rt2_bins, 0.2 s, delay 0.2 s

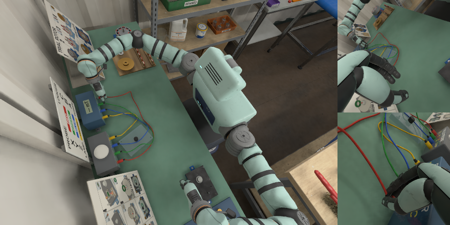R 590 -312 43, 0 -16 -99, 0 99 -16, 5, tips 14 31 103, 17 48 104, 3 51 105. L 417 303 202, 0 1 -100, 0 100 1, 23, tips 13 -21 104, 18 -57 105, 3 -57 105. Base. Camera 542 242 859, -27 -35 -90, -90 43 10

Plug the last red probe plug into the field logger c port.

0 134 128 128 128 128 128 255 129 130 127 128 126 128 128 128 128 128 128 128 128 128 128 180 128 128 128 128 128 128 128 128 128 128 128 128
